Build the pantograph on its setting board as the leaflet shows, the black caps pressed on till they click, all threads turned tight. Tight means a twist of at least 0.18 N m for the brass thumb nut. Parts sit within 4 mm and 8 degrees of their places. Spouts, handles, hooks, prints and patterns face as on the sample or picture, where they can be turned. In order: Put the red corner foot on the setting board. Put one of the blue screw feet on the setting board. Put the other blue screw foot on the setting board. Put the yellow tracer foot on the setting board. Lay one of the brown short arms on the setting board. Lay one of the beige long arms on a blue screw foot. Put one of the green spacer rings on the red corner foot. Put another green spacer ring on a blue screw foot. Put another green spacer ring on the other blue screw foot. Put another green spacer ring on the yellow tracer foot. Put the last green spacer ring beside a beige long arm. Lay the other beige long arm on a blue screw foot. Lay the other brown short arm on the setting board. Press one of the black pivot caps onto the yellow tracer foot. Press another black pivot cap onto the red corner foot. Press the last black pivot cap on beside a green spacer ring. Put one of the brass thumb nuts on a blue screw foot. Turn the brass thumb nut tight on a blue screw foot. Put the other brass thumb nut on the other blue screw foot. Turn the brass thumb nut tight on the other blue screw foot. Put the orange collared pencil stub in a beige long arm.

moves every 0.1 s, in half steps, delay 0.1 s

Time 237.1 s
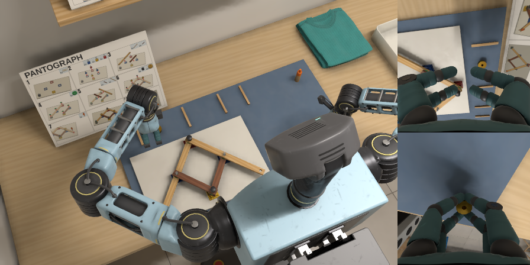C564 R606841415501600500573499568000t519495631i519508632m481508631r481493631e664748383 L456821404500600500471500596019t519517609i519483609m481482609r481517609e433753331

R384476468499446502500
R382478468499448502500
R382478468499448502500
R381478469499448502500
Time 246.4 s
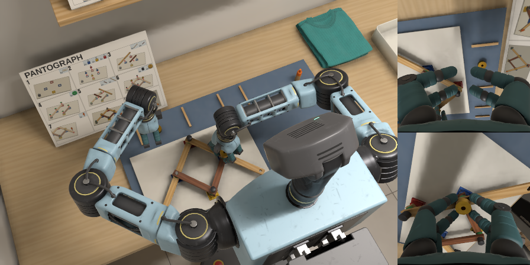C564 R517835393501600499584499445019t519482631i519518631m481518631r481482631e590768412 L456821404500600500471500596019t519517609i519483609m481482609r481517609e433753331

R503500499500352500500
R503500499500354500500
R503500499500354500500
R501498498499352502500
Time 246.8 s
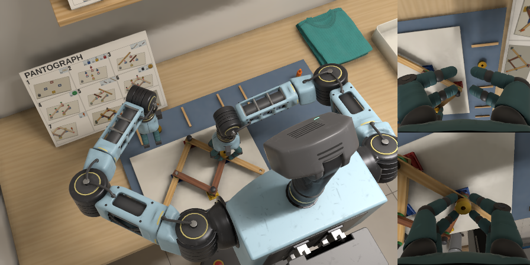C564 R517835394501600500597499522019t519482631i519517631m481518631r481482631e589764413 L456821404500600500471500596019t519517609i519483609m481482609r481517609e433753331

R501498498497352501500
R503498499499352502500
R503498499499352502500
R503498499499352502500
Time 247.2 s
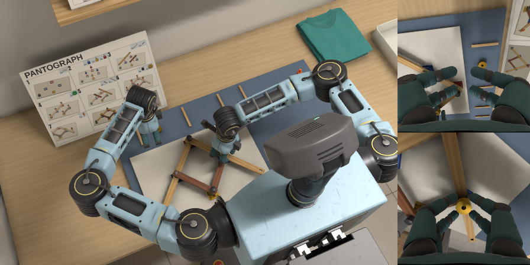C564 R516835393501600500551500586019t519482631i519517631m481518631r481482631e587760414 L456821404500600500471500596019t519517609i519483609m481482609r481517609e433753331

R503498499500354500500
R503498499500354500500
R503498499500354500500
R503498499497352501500
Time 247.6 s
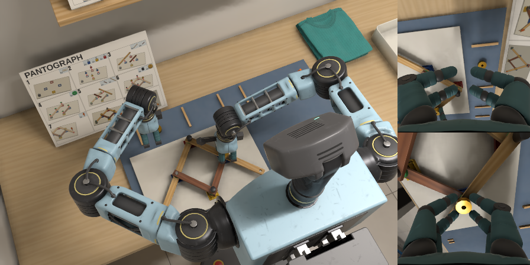C564 R517835393501600500474500596019t519482631i519517631m481518631r481482631e586757414 L456821404500600500471500596019t519517609i519483609m481482609r481517609e433753331

R503498499497352501500
R503500499498352499500
R503500499500352500500
R501498498499360502500
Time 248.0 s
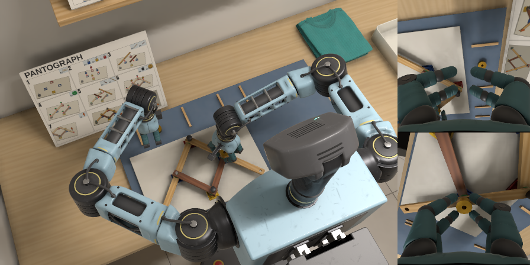C564 R517835393501600500412501548019t519482631i519517631m481518631r481482631e586755415 L456821404500600500471500596019t519517609i519483609m481482609r481517609e433753331

R503498499499398502500
R503498499500440500500
hold
R503500499500492500500
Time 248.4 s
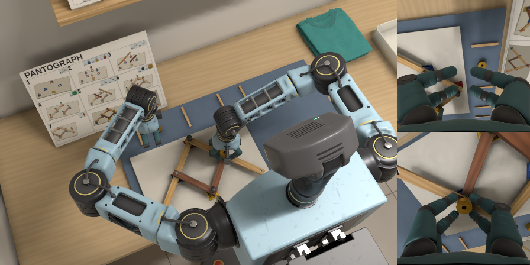C564 R517835393501600500400501496019t519482631i519517631m481518631r481482631e585753415 L456821404500600500471500596019t519517609i519483609m481482609r481517609e433753331

hold
hold
R501498498500504500500t500505500i500495500m500495500r500505500
R501500498500508500500
R501500498500516500500t500505500i500495500m500495500
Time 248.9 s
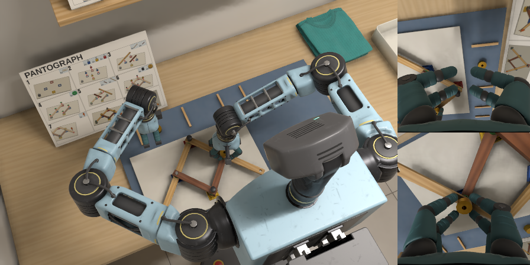C564 R517835393501600499400501494018t519483631i519517631m481517631r481483631e585753415 L456821404500600500471500596019t519517609i519483609m481482609r481517609e433753331

R501500498500526500500t500505500i500495500m500495500r500505500
R503498499500560500500t500505500i500495500m500495500r500505500
R503498499500598500500t500505500i500495500m500495500r500505500
R503500499502626501500t500505500i500495500m500495500r500505500
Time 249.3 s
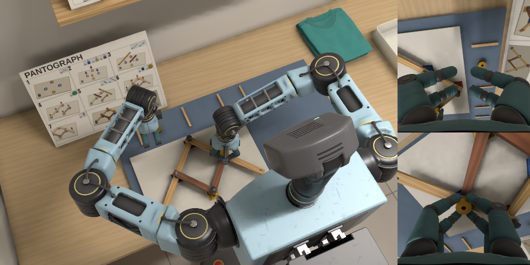C564 R516835393501600499400501504007t519488631i519512631m481512631r481488631e585753414 L456821404500600500471500596019t519517609i519483609m481482609r481517609e433753331

R504500497503640499500t500505500i500495500m500494500r500505500
R504500497501644498500t500502499i500498499m500497499r500502499
R503500499500646500500t500506498i500492497m500492497r500508497
R503500499500648500500t500508496i500487494m500487494r500512494
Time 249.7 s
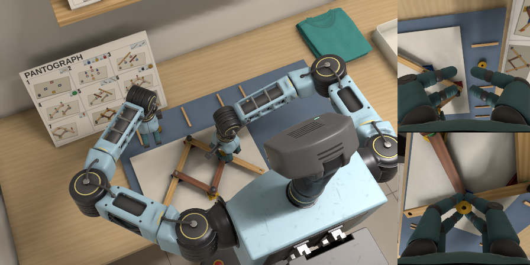C564 R516835393501600500430501571000t519493632i519509632m481509632r481492632e586756414 L456821404500600500471500596019t519517609i519483609m481482609r481517609e433753331

R503500499503648499500r500512495
R503500499503648499500
R504500497503648499500
R504500497502648501500i500489495
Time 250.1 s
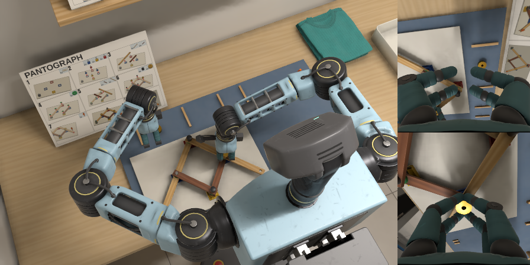C564 R516835393501600499503501600000t519494631i519507631m481507631r481494631e587758414 L456821404500600500471500596019t519517609i519483609m481482609r481517609e433753331

R503500499500648500500e504514497
R503500499500648500500
R503498499501648498500
R501498498501646498500
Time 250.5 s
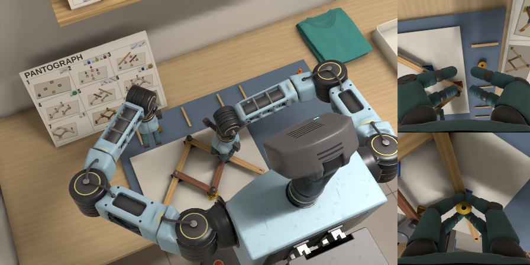C564 R516835393501600499574500567000t519494631i519507631m481507631r481494631e588761414 L456821404500600500471500596019t519517609i519483609m481482609r481517609e433753331

R502500496501646498500
R503500499503648499500
R504500497503648499500
R504500497503648499500
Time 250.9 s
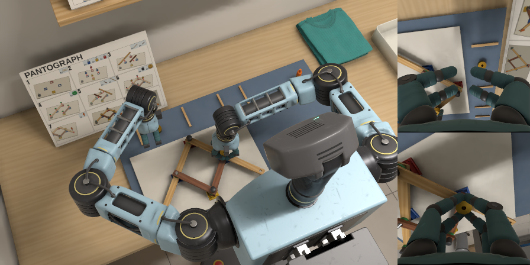C564 R516835393501600499600499493000t519494631i519507631m481507631r481494631e588764413 L456821404500600500471500596019t519517609i519483609m481482609r481517609e433753331

R503500499500648500500
R503500499500648500500
R503500499500648500500
R503500499501646498500
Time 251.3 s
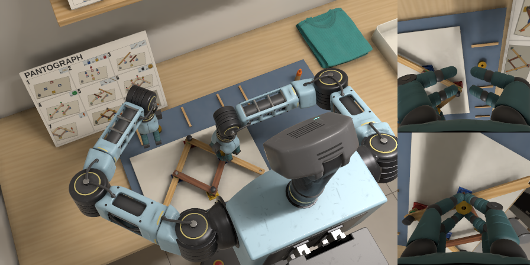C564 R516835393501600499564499423000t519494631i519507631m481507631r481494631e590768412 L456821404500600500471500596019t519517609i519483609m481482609r481517609e433753331

R503500499503646499500
R503500499503648499500
R503500499503648499500
R504500497500648500500
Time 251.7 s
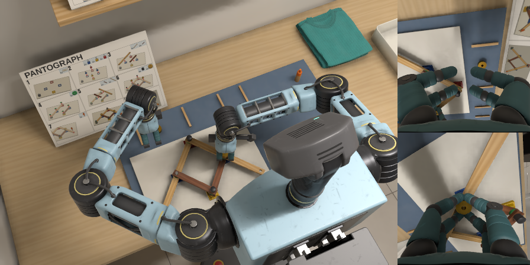C564 R516835393501600500489500401000t519494631i519507631m481507631r481494631e591773410 L456821404500600500471500596019t519517609i519483609m481482609r481517609e433753331

R504500497500640500500
R504500497500602500500
R503500499500560500500
hold
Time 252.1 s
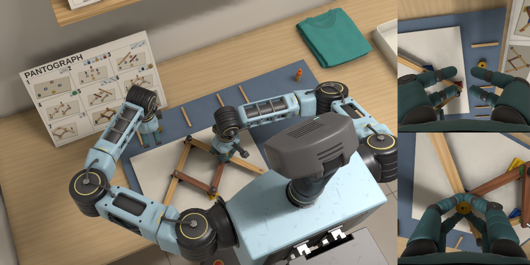C564 R516835393500600499424500435000t519494631i519507631m481507631r481494631e592778407 L456821404500600500471500596019t519517609i519483609m481482609r481517609e433753331

hold
hold
hold
R502498496500496500500
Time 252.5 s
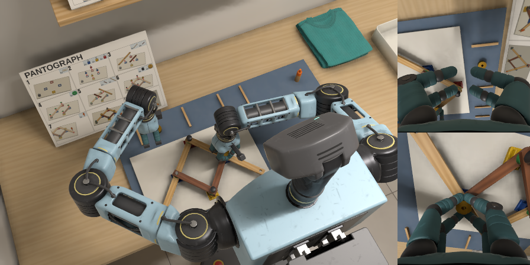C564 R516835394500600499418500443000t519494631i519507631m481507631r481494631e592779407 L456821404500600500471500596019t519517609i519483609m481482609r481517609e433753331

R502498496500492500500t499502498i500494497m500494497r500505497
R502498496500484500500t499495500i500504499m500503499r500496499
R503500499500474500500t499489500i500510500m500510500r500489500
R503498499500440500500t500489500i500511500m500511500r500489500
